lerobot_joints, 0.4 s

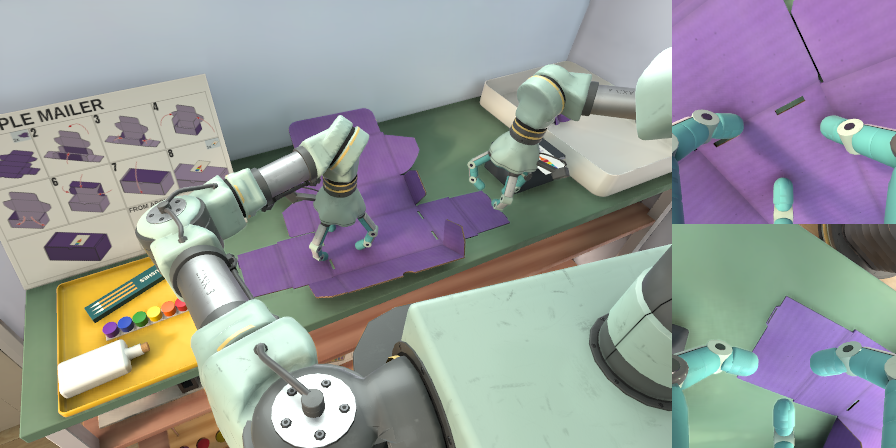R joints 90 50 -98 97 -113 91 103, 511 -262 43, 1 14 -99, -12 98 14, 45, tips 0 -31 132, 27 15 132, -26 15 133. L joints 74 23 -79 97 -145 118 37, 494 78 12, 1 0 -100, 100 10 1, 68, tips 0 41 141, 39 -22 141, -35 -21 140. Torso joints 314. Base. Camera -54 230 665, 67 -18 -73, -26 -97 0
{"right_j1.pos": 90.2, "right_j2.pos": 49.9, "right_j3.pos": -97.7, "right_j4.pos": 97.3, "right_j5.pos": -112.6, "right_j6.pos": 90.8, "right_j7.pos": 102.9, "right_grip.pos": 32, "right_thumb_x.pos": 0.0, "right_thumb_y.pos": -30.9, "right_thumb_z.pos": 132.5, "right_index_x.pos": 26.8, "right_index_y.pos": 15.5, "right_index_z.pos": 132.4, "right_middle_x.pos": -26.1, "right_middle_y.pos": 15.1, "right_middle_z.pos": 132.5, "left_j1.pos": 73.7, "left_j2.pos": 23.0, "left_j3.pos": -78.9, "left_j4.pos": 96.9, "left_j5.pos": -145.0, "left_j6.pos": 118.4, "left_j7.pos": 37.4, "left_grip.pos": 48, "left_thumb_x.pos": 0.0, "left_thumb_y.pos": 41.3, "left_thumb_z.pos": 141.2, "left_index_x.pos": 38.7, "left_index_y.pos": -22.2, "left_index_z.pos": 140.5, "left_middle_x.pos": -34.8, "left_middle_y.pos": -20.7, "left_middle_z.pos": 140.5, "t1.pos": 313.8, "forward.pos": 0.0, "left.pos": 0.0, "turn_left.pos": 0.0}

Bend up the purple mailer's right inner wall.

{"right_j1.pos": 87.5, "right_j2.pos": 49.2, "right_j3.pos": -98.6, "right_j4.pos": 95.7, "right_j5.pos": -114.0, "right_j6.pos": 89.4, "right_j7.pos": 104.2, "right_grip.pos": 32, "right_thumb_x.pos": 0.0, "right_thumb_y.pos": -30.4, "right_thumb_z.pos": 132.5, "right_index_x.pos": 26.8, "right_index_y.pos": 15.7, "right_index_z.pos": 132.6, "right_middle_x.pos": -25.8, "right_middle_y.pos": 14.8, "right_middle_z.pos": 132.6, "left_j1.pos": 72.5, "left_j2.pos": 22.9, "left_j3.pos": -79.2, "left_j4.pos": 96.3, "left_j5.pos": -145.2, "left_j6.pos": 117.4, "left_j7.pos": 37.2, "left_grip.pos": 38, "left_thumb_x.pos": 0.0, "left_thumb_y.pos": 38.7, "left_thumb_z.pos": 141.4, "left_index_x.pos": 32.9, "left_index_y.pos": -19.4, "left_index_z.pos": 141.1, "left_middle_x.pos": -32.8, "left_middle_y.pos": -19.5, "left_middle_z.pos": 140.9, "t1.pos": 313.4, "forward.pos": 0.0, "left.pos": 0.0, "turn_left.pos": 0.0}
